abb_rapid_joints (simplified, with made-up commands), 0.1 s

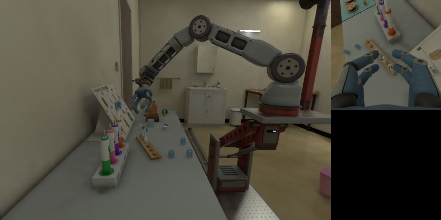R joints 115 58 75 47 71 -25, 129 -652 164, 71 -12 -69, -34 -92 -20, 27, tips 18 -22 147, 18 21 147, -18 25 147, -18 -24 147. Torso joints 494. Camera 1013 -575 347, -98 6 -21, 5 100 2
MoveAbsJ [114.7,58.2,74.5,47.5,70.7,-25.4], v10, fine, tool0;
g_MoveTo 27.1;
Set_thumb [18.4,-21.8,146.9];
Set_index [18.4,21.3,146.6];
Set_middle [-18.4,24.8,146.6];
Set_ring [-18.4,-24.5,146.7];
Set_torso [494.3];

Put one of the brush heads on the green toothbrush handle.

MoveAbsJ [116.8,65.8,65.7,47.0,78.3,-33.2], v400, fine, tool0;
Set_thumb [18.4,-21.9,146.9];
Set_index [18.4,21.4,146.5];
Set_middle [-18.4,24.7,146.6];
Set_ring [-18.4,-24.4,146.7];
